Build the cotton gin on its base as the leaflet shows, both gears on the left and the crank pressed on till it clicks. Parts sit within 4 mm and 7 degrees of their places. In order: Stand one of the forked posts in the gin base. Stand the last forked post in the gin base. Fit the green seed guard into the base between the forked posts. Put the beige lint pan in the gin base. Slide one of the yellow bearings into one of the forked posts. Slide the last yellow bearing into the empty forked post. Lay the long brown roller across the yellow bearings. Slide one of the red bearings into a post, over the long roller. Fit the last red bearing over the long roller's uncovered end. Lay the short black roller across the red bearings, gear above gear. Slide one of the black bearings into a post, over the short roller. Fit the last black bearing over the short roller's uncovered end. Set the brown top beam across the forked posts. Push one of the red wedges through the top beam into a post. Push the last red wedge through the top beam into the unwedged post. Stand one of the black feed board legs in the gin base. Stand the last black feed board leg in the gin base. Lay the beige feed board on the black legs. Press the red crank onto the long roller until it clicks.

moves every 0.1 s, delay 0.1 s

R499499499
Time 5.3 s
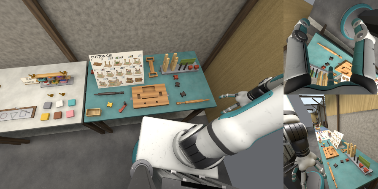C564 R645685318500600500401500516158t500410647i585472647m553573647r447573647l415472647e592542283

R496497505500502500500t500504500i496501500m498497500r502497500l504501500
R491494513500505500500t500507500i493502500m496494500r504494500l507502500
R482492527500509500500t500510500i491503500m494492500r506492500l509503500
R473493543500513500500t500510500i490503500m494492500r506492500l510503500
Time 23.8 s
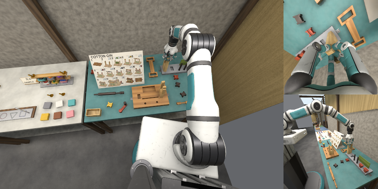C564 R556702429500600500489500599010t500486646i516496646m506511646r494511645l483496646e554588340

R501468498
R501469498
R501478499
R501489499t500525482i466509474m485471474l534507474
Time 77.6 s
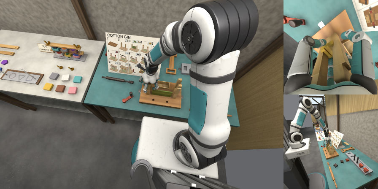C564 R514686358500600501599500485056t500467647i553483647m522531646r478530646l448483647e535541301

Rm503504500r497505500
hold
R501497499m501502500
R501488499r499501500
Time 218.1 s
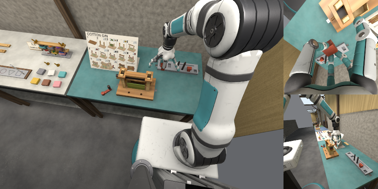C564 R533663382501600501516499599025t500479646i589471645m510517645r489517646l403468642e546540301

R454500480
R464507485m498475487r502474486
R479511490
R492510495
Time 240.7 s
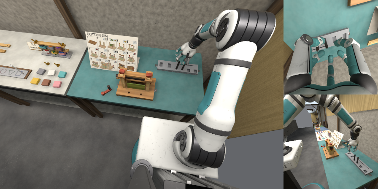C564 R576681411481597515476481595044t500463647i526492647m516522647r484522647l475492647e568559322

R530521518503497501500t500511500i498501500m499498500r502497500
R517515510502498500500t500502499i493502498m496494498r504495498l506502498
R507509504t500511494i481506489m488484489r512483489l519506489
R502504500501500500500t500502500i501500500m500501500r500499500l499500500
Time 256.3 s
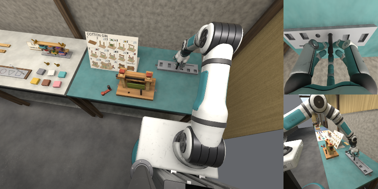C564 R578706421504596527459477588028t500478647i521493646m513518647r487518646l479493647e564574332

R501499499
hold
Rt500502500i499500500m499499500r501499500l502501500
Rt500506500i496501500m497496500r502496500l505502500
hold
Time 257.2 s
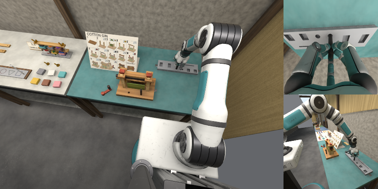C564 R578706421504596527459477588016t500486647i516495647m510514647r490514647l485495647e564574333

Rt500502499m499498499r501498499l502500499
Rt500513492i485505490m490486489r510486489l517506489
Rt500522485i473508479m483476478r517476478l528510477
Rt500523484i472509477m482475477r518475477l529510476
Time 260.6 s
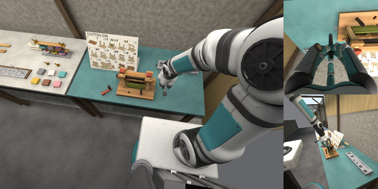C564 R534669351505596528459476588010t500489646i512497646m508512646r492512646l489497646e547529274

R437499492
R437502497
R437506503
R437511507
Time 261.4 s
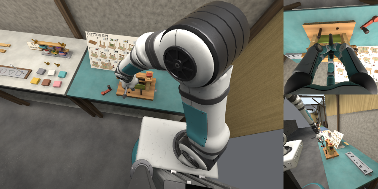C564 R481678353505596527459477588010t500489646i512497646m508512646r492512646l489497646e524537287

R483537513501500501500
R496530515
R502519514
R503511510
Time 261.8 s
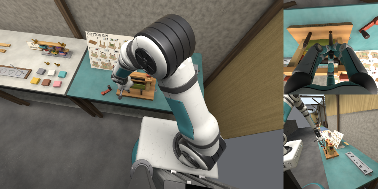C564 R475694358505596528459477588010t500489646i512497646m508512646r492512646l489497646e512548298

R501505506
hold
R501499500
R501499500
hold
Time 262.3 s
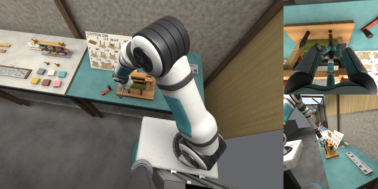C564 R475696361504596528459476588010t500489646i512497646m508512646r492512646l489497646e511551301

hold
hold
R502505499498500501500
R502510499496500501500
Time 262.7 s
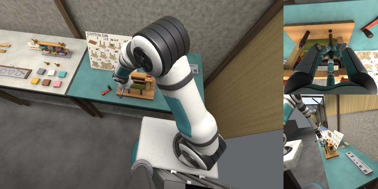C564 R475696361504596528459476588010t500489646i512497646m508512646r492512646l489497646e511551301

R502511499497500501500
R502510499498500501500
R501509499
R500508499
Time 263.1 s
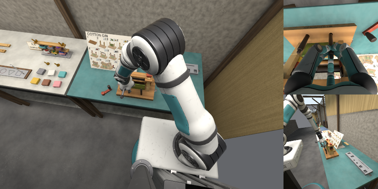C564 R476702361503597523460480589010t500489646i512497646m508512646r492512646l489497646e510554304

R501509498
R502512498t499524483m478472471r522471471l533512471
R502514499
R502515499t499524483r522471470
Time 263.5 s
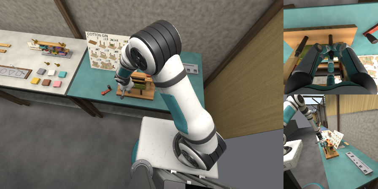C564 R475704361503597524460479589010t500489646i512497645m508512646r492512646l489497646e508556306

R502515499t499524483
R502514499l534511470
R502511499m478471470
R502510499t500526481i468510472m479470471r521470471l535510470
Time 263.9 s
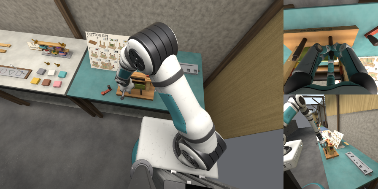C564 R475707362502597524460479589010t500490646i511497645m508512646r492512646l489497646e507558308

R502505499
R502501499
R502500499
hold
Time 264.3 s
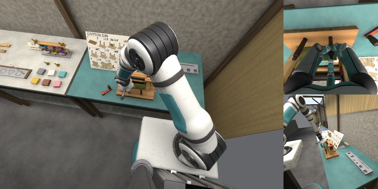C564 R475707361503597523459480589010t500489646i511497645m508511646r492512646l489497646e508558307

hold
Rt500514492i482506488m488483488r512483488l520506487
Rt500499500i499500500m500499500r500499500l501500500
Ri501500500m500501500r500501500l499500500
hold
Rt500500499i500500499m500500499r500500499l500500499
Rt500499499i500500499m500500499r500500499l500500499
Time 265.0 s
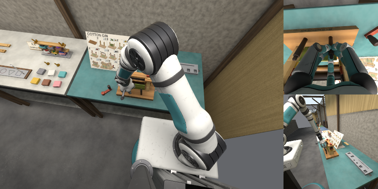C564 R475707361503597523460480589015t500487646i514496646m510514647r490514647l487496647e508558307

Rt500495499i504498499m502503499r498503499l496498499
Rt500490500i508497500m505506499r495506499l491497499
Rt500491501i509496501m505507500r495506500l492497500
Rt500495501i505498502m503503501r497503501l495498501
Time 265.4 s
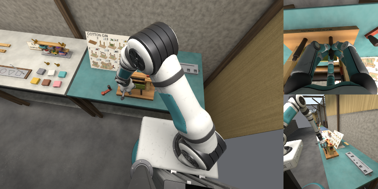C564 R476707361503597523460480589019t500485645i515495645m511515646r489515646l485496646e508558307

Rm500500501r500500501
Ri499500500
hold
Rm499499500r501499500
hold
R501493498
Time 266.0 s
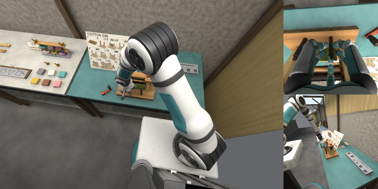C564 R476707361503597523460480589029t500478647i521493646m513518647r487518647l479493647e508558307

R500481496
R499472489
R498469480
R498466480
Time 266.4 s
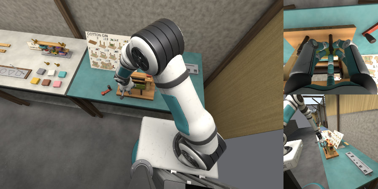C564 R475700359503597523460480589028t500478647i521493646m513518647r487518647l479493647e510553303

R499462488
R500465495
R501474499
R501484500
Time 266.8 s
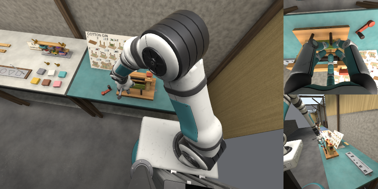C564 R474685354503597524459479589028t500478646i521493646m513518647r487518647l479493647e516543294

hold
hold
R501499499
hold
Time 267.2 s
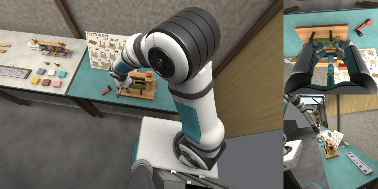C564 R474681354503597523460480589028t500478647i521493646m513518647r487518647l479493647e518542292

Rt500497501i505499502m502503501r498503501l496499502
Rt500481506i520494506m511516505r489516505l480493506
Rt500459507i558482503m526536506r474536506l443481502
Rt500444500i573476491m534547500r466546500l427476490
Rt500451494i563479483m530541495r470541495l432478479
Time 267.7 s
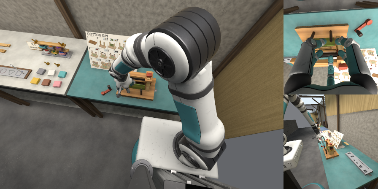C564 R474681353503597523460480589064t500459652i541487653m523532652r477532652l459486653e518542292

Ri538488482l462488483
hold
Ri512496491l491497493
Ri508497493l492497493
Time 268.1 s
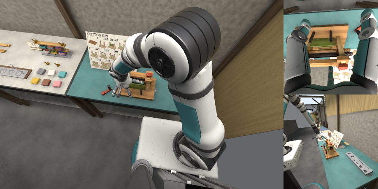C564 R474681354503597523460480589158t500411647i604466636m552572647r448572647l395466636e518542292

Ri506498495
Ri503499497l497499497
R502493501t500506500m498497500r502497500
R504483504499501500500t500510501m496494500r504495500
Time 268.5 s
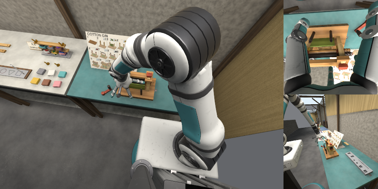C564 R474681354503597523460480589158t500410646i612464630m553573647r447573647l388463629e518542292

R510471515498504501500t500512500m494492500r506492500
R518462530497507502500t500510499m494492499r506492499
R525460542497510503500t500507499m494492499r506492499
R529464548496512503500t500505500m494492500r506492500
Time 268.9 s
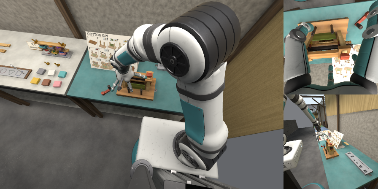C564 R479669361503598520465482592141t500423647i612463629m547564647r453564647l388463629e524538290

R529472548495512502500t500505500m494492500r506492500
R527481545496511501500t500505500m493491500r506491500
R521490535498508501500t500506500m493491500r507491500
R514498521499505501500t500507500m493491500r507491500
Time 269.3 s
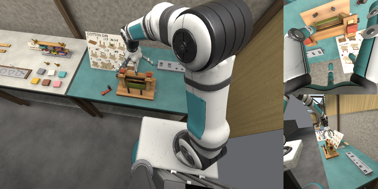C564 R490657382502599513483487598120t500430646i612463629m539554647r460554647l388463629e530540297

R508502510t500508500m494491500r507491500
R504501503500501500500t500508500m493490500r507490500
R501499499t500508500m497496500r503496500
Rt500508500m497496500r503496500
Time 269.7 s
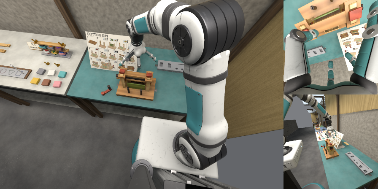C564 R494657388501599511488489599097t500439646i612463629m532544647r468544647l388463629e531542301

Rt500509500m498497500r502497500
Rt500505500
Rt500505500 B501501500
Rm498497499r502497499 B506506500
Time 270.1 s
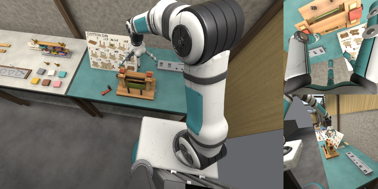C564 R494657388502599511488489599084t500448646i612463629m529540647r471540647l388463629e531542301

Rt500501500m500499500r500499500 B514513500
Rt500501500m501501500r499500500 B523522500
Rt500501500m501501500r499501500 B530529500
B536535501
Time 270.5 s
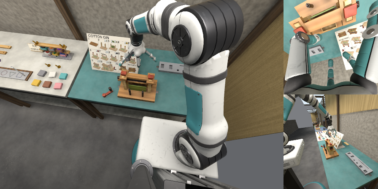C564 R494657389501599512488488599080t500451647i612463629m528538647r472538647l388463629e529543303

Rt500501500 B541540501
B544543500
B546544500
B545543501
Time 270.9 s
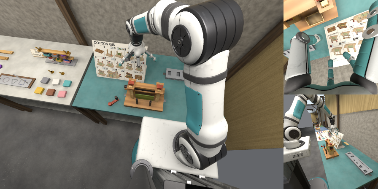C564 R494657388502599512488489599080t500452647i612463629m528539646r471539646l388463629e528543305

B543541501
B539538500
B534533500
B528527500
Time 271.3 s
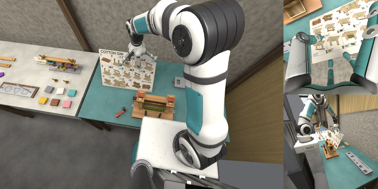C564 R495657388502599511488489599080t500452647i612463629m528539646r471539646l388463629e531542300

B521519500
B512511500
hold
hold
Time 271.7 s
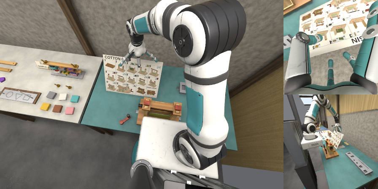C564 R495657387502599511488489599080t500452647i612463629m528539646r471539646l388463629e532542299

hold
hold
hold
hold
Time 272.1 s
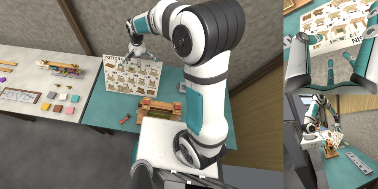C564 R494657388501599512488489599080t500452647i612463629m528539646r471539646l388463629e530542302

hold
hold
R506494506499502500500
R511490517499504501500
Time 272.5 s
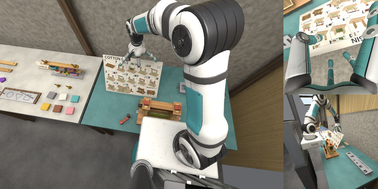C564 R494657388502599511488489599080t500452647i612463629m528539646r471539646l388463629e531542301

R519486531498507501500
R526483542496511501500
R530489549495512502500
R530499550496512502500
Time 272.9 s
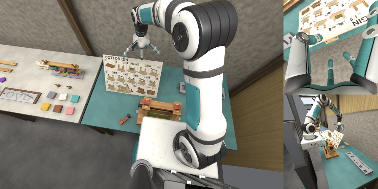C564 R502652401501600507499493600080t500452647i612463629m528539646r471539646l388463629e533547309

R526518543497511501500
R521535533497508500500
R512549519499505500500
R505557507
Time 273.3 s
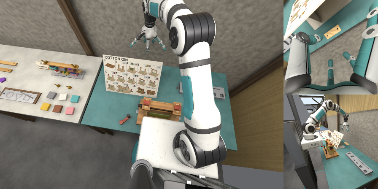C564 R513659420500600500515500599080t500452647i612463629m528539646r471539646l388463629e535564326

R502560500501501500500
R501560498
R501561498
R501559499
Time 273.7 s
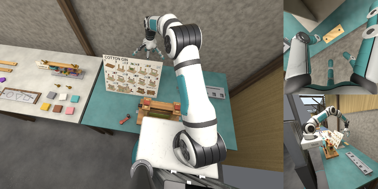C564 R514686423500600500517500598080t500452647i612463629m528539646r471539646l388463629e534577333

R500552499
R500543498
R501528498
R501516498
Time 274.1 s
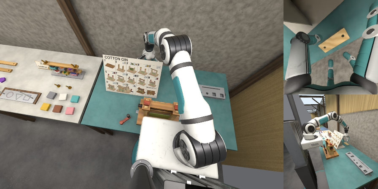C564 R514710422500600500517500599080t500452647i612463629m528539646r471539646l388463629e533591339

R501506500
R501502499
hold
hold
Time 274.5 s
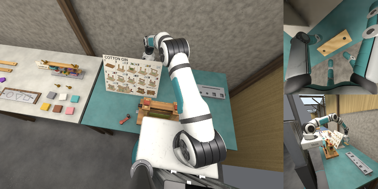C564 R514715422500600500517500599080t500452647i612463629m528539646r471539646l388463629e533594340

hold
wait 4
R501490498
R501482498
R501481499
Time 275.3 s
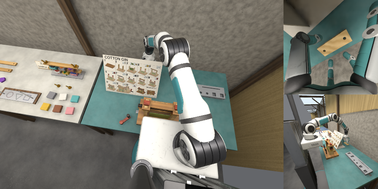C564 R514713422500600500517500599080t500452647i612463629m528539646r471539646l388463629e533593339

R501485499
R501491499
hold
hold
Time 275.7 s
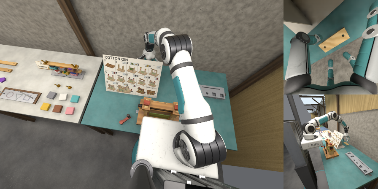C564 R514707422500600500517500599080t500452647i612463629m528539646r471539646l388463629e533589338

hold
Rt500494502i497501503m504505502r497505502l503501503
Rt500480504i488504510m511516504r489516504l512504510
Rt500467502i479507515m519527502r481527502l521507515
Rt500467498i477508514m520528498r480528498l523508514
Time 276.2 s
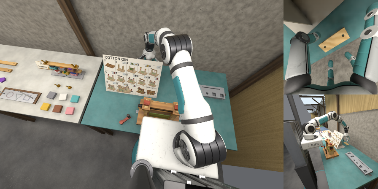C564 R514707422500600500517500599104t500439650i606465635m535548650r465548650l394465634e533589338

Rt500479497i483506509m515520496r486520496l517506509
Rt500487497
hold
Rt500497499
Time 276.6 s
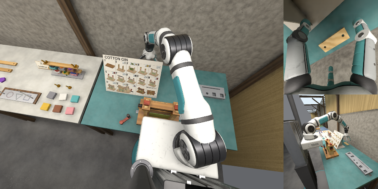C564 R514707422500600500517500599158t500410647i587472646m553572647r448572647l413472646e533589338

R501497499t500506500i497501501m499499500r501498500l503501501
R501487499t500510500i494502500m497496500r503495500l506502500
R501475499t500512500i491503500m495493500r505493500l509503500
R501457499t500510500i490503500m494492500r505492500l510503500
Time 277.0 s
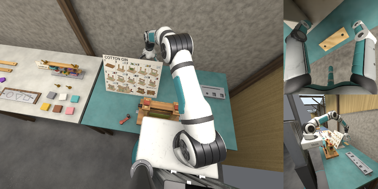C564 R515704422500600500517499599154t500416647i582474647m551570647r450569647l418474647e533587337

R500442498t500508500i490503500m494491500r506492500l510503500
R500435498t500505500i490503500m494491500r506491500l510503500
R500435498t500504500i489503500m493491500r507491500l511503500
R498435500499502500500t500504500i489503500m493491500r507491500l511503500
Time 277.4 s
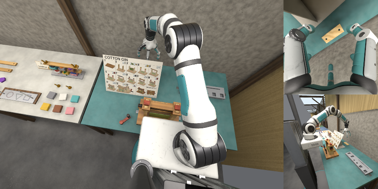C564 R514679422500600501517499599130t500426647i569478647m543559647r457559647l431477647e534574332

R495436501499507500500t500506500i489503500m493491500r507491500l511504500
R488438502500516500500t500507500i489504500m493491500r507491500l511504500
R482443504500525500500t500508500i489504500m493491500r507491500l511504500
R482458503500534500500t500508500i489504500m493491500r507490500l511504500
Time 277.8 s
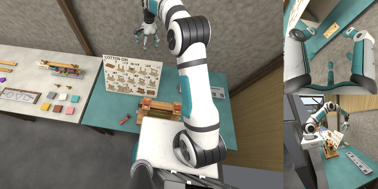C564 R510651424500600501534499594108t500433647i556482647m535548647r465548647l444482647e534565327

R486476501500541500500t500509500i495502500m497496500r503496500l505502500
R497496498500544500500t500509500i495502500m497496500r503496500l505501500
R509513495500544501500t500509500i497501500m498497500l503501500
R520531492500541501500t500505500
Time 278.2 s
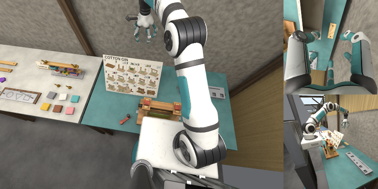C564 R506644424501600500583499556090t500444647i549484647m530542647r470542647l451484647e532565326

R525545490500535500500t500505500
R518556493500521500500t500503499i495502499m497495499r503495499l505502499
R508561496500509500500t500509498i487504497m492489497r508489497l513504497
R502563498t500502500i499500500m499499500r501499500l501500500
